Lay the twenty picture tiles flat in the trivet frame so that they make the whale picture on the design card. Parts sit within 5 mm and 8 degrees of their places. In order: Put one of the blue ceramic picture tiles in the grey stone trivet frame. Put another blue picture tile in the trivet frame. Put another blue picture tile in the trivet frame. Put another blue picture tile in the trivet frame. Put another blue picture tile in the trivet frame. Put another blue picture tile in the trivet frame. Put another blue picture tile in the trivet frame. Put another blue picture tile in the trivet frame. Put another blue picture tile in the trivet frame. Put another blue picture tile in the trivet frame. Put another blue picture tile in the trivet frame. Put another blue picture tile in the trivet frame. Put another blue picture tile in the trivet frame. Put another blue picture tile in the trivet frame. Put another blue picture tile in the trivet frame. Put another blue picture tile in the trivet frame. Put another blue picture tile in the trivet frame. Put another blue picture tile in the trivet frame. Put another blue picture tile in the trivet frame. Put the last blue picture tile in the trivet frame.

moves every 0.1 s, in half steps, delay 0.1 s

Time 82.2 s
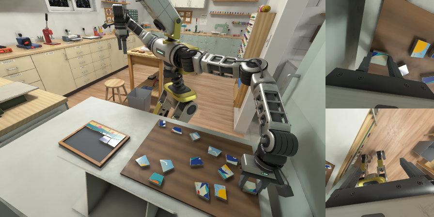C533 R436553496500600500453500588110e427511566 L579620317500600500404500529043e587541385

hold
L500500500500500500493
L500500500500500500504
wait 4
L500490500
L499478501
L496470501500504500500
L487468504500512500500
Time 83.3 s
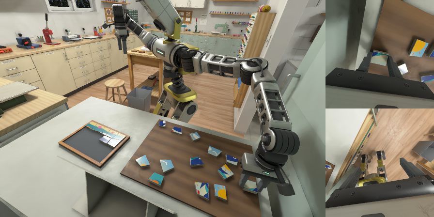C533 R436553496500600500453500588110e427511566 L579618317500600500404500529043e587540385

L466470509500528500500
L442476517500546500500e509500508
L414486523500564500500
L396494527501576501500
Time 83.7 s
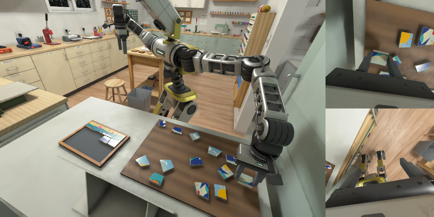C533 R436553496500600500453500588110e427511566 L572612319501600500412501548043e589539387

L385500533501582501500
L380502535501582501500
L379500533500582500500
L380500532500584500500
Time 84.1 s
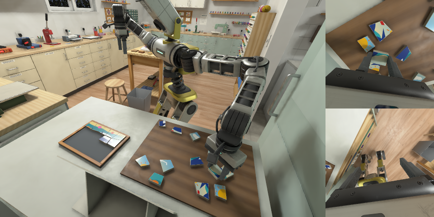C533 R436553496500600500453500588110e427511566 L547611326500600500455500589043e586539384

L380500532501584501500
L380500535501584501500
L380500535500582500500
L380500532500582500500
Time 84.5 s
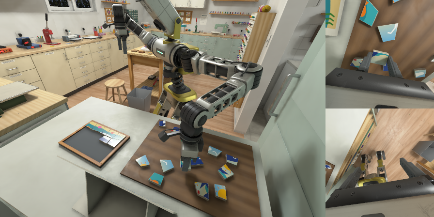C533 R436553496500600500453500588110e427511566 L521611334500600500518500598043e577544377

L380500532501584501500
L380500532501584501500
L382500533499584501500e412528471
L380500535499584501500e403522476
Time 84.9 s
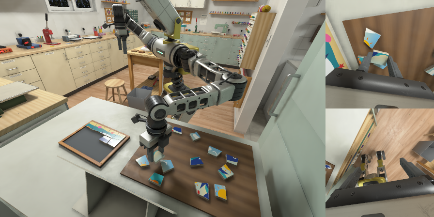C533 R436553496500600500453500588110e427511566 L491611342500600501579500562043e556553367

L379502533499582501500e399520484
L382508533500582500500e397520492
L383512532500584500500e394518501
L390516530499580501500
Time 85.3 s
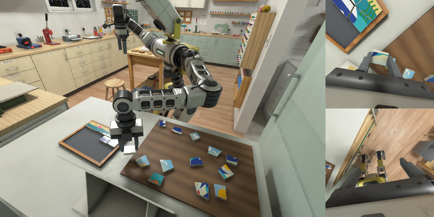C533 R436553496500600500453500588110e427511566 L465612349500600500600500503043e532557365

L409516526499568501500
L431512520499556501500
L458508512500536503500
L480504506501516501500
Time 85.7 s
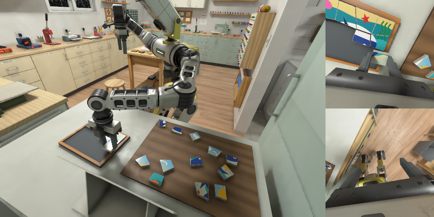C533 R436553496500600500453500588110e427511566 L448615354500600500591500460043e519559367

L493502502500506500500
hold
hold
hold
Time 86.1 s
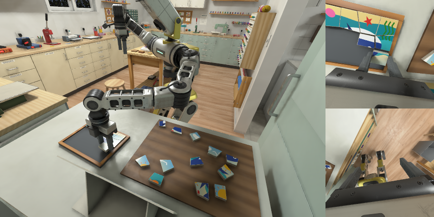C533 R436553496500600500453500588110e427511566 L445616355499600500588500452043e516559368

hold
L501502499
L501506499
L501510499
L503510500
L501508501
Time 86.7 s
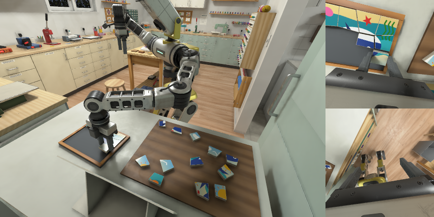C533 R436553496500600500453500588110e427511566 L445617355499600500588501452043e516559368

L503506503
L501506504
L501506501
L500508500
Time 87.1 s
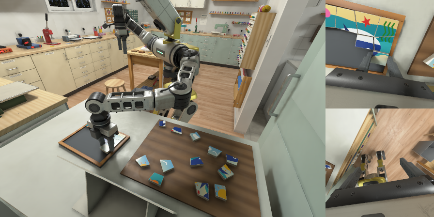C533 R436553496500600500453500588110e427511566 L446619355499600500588500452043e517560368

L501508499
L501506499
hold
L501502499
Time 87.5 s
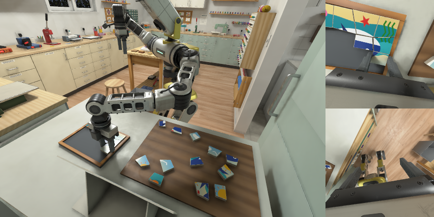C533 R436553496500600500453500588110e427511566 L446620355499600500588500452043e517561368

hold
hold
L500500500500500500510
L500500500500500500503
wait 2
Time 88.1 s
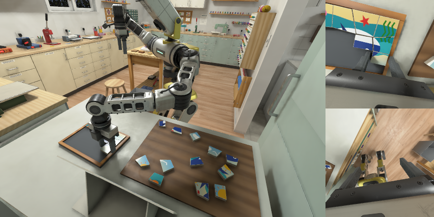C533 R436553496500600500453500588110e427511566 L446620355499600500588501452046e517561368

L500500500
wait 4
L500490500
L501478501
L506470500500498500500
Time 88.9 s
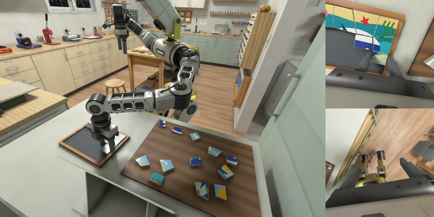C533 R436553496500600500453500588110e427511566 L446618355499600500588501452046e517560368

L514468500500496500500
L537470496500492500500
L564476495501486499500
L593486493501478499500
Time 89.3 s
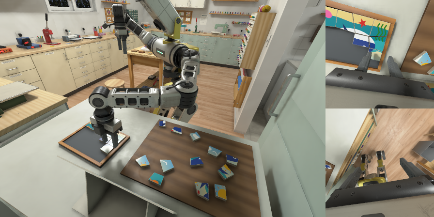C533 R436553496500600500453500588110e427511566 L452612355499600500590500457046e522558367

L614494491500468500500
L624500489500460500500
L626500491501454499500
L626500491501450499500
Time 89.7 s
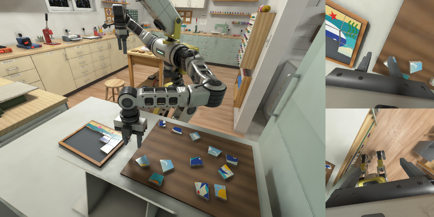C533 R436553496500600500453500588110e427511566 L477611352500600499598500482046e545555365

L627500489501448499500
L627500489501448499500
L629500490500448500500
L629500490500448500500e595462560
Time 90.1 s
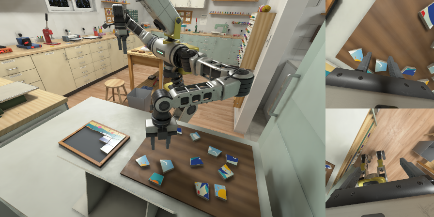C533 R436553496500600500453500588110e427511566 L508611350500600500597500526046e575545375

L627500489501448499500e585470565
L627500489500448500500
L627500489500448500500
L627502489501448499500
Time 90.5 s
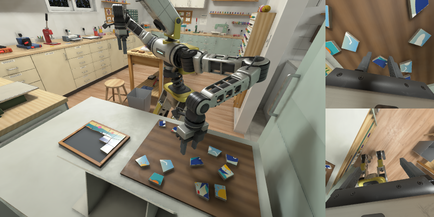C533 R436553496500600500453500588110e427511566 L533611348500600500582501558046e589539386

L627504489501452499500
L624506489500458500500e538488559
L619508492500464500500e532496553
L599510492500474500500e520498536
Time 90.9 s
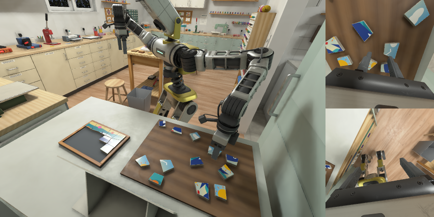C533 R436553496500600500453500588110e427511566 L561612346499600500557500582046e599534400

L576508493500482497500e512498522
L547504495500490497500
L523502497500496500500
L508500500
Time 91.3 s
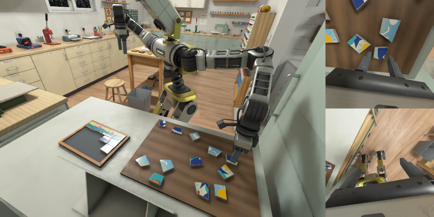C533 R436553496500600500453500588110e427511566 L575614344500600500547500588046e602534406

hold
hold
hold
hold
L499510499
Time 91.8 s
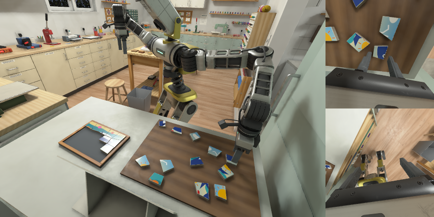C533 R436553496500600500453500588110e427511566 L576613344500600500547500589046e602534407

L499520499
L499524499
L500522500
L500518500
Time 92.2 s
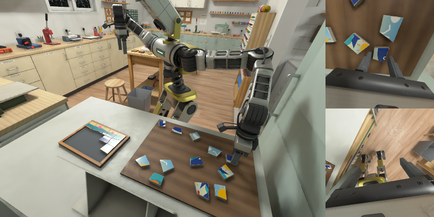C533 R436553496500600500453500588110e427511566 L575618344500600500547500588046e602535405

L500512500
hold
hold
hold
L500500500500500500486
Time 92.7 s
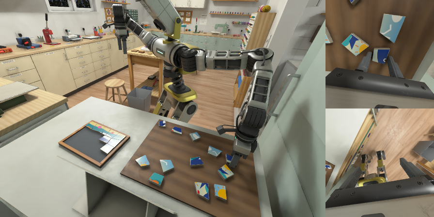C533 R436553496500600500453500588110e427511566 L576620344500600500547500588046e601535405

hold
hold
hold
L500500500500500500493
L500500500500500500504
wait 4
L500490500
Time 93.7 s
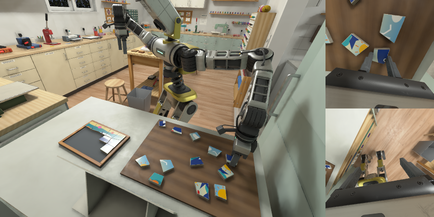C533 R436553496500600500453500588110e427511566 L576620344500600500547500588037e601535405

L497480500
L493472502
L486470503
L466472503e497496497
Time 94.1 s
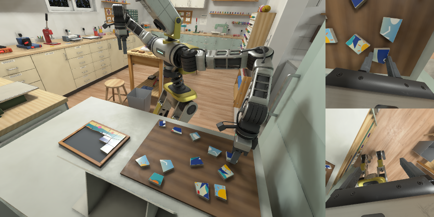C533 R436553496500600500453500588110e427511566 L574614344500600500547500588037e602533406

L439478505e493500487
L410488507e484502471
L390496511e477502458
L380500512e468508447
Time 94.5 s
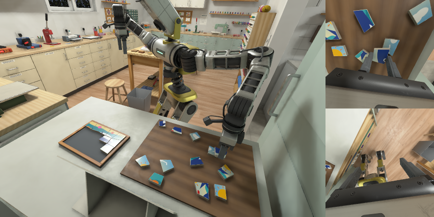C533 R436553496500600500453500588110e427511566 L556611346500600500547500588037e598534400

L377500512500498500500e459516439
L376500511e452524434
L374500512e445530433
L376500514500498500500e436536433
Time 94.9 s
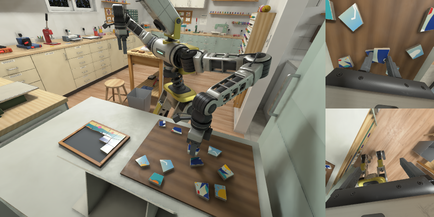C533 R436553496500600500453500588110e427511566 L528611349500600500546500589037e588538386

L376500514
L376500511
L376500511499498501500
L376500511
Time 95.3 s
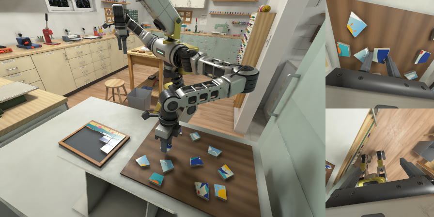C533 R436553496500600500453500588110e427511566 L501611352500600500545500590037e569547372

L374500512500498500500
L374500512500498500500
L374500512
L376502514e384524491
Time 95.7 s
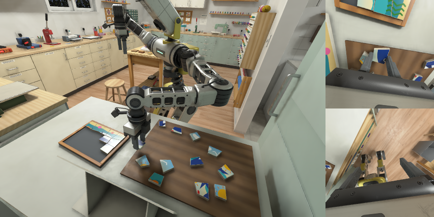C533 R436553496500600500453500588110e427511566 L477611354501600500543499590037e551554366

L376506514499498501500e380516501
L377512512e383514512
L384514511
L404514510
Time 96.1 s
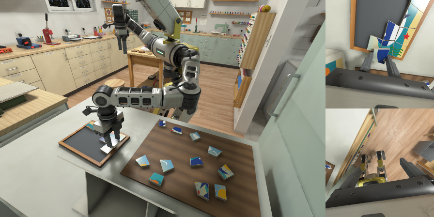C533 R436553496500600500453500588110e427511566 L447613357501600500542499591037e518559368

L427512507
L458510504
L480506500501500501500
L493502499
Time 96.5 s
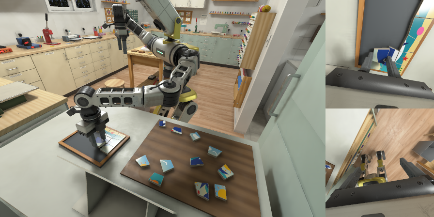C533 R436553496500600500453500588110e427511566 L436615359500600500542500591037e507560372

hold
hold
hold
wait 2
L500504500506502497500
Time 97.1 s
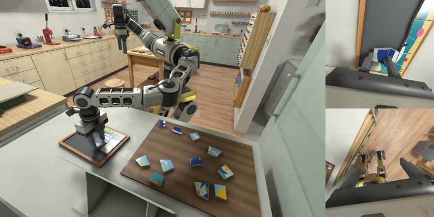C533 R436553496500600500453500588110e427511566 L436615359500600501542499591037e506560372

L501508501
L500510503504500499500
L501508501
L504506501
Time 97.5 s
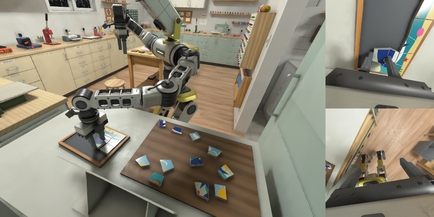C533 R436553496500600500453500588110e427511566 L436617359502600504543496590037e505561373

L506504500501500499500
L503506500507500496500
L500506500510500496500
L500506500
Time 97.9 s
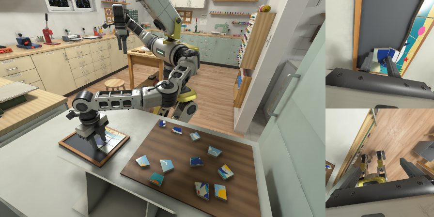C533 R436553496500600500453500588110e427511566 L437618359503600506543493590037e505561373

L500504500
L500504500
hold
hold
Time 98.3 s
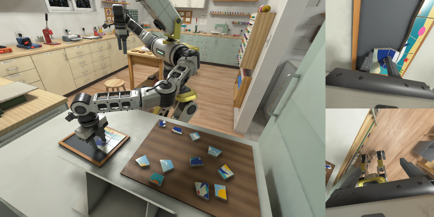C533 R436553496500600500453500588110e427511566 L436619359504600509543490590037e504562374

L500502500500500500510
L500502500500500500503
hold
hold
